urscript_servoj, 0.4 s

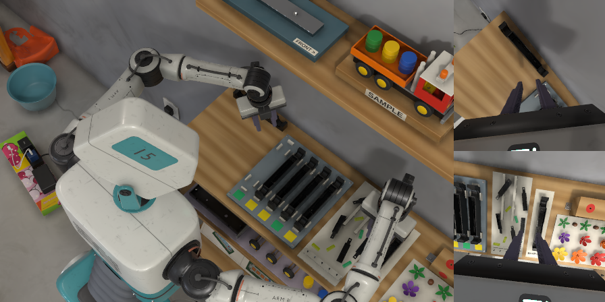R joints 104 65 -93 83 95 -101 17, 481 -437 107, 0 0 -100, 3 -100 0, 34. L joints 96 11 -89 74 86 -90 -58, 555 27 74, 17 0 -98, 85 -51 15, 36. Torso joints 247. Base. Camera -254 -656 1734, 35 37 -86, 70 -71 -2
servoj([1.8183, 1.1313, -1.6158, 1.4517, 1.6573, -1.7593, 0.2951]) # right
rq_move(187) # right
servoj([1.6839, 0.1991, -1.5531, 1.2918, 1.5085, -1.5626, -1.0176]) # left
rq_move(183) # left
set_torso([0.247])
set_base([0.000, 0.000, 0.0000])

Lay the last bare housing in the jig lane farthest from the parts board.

servoj([1.6739, 0.3450, -1.5823, 1.3511, 1.4358, -1.4855, -0.6150]) # left
set_base([0.000, 0.000, -0.0002])
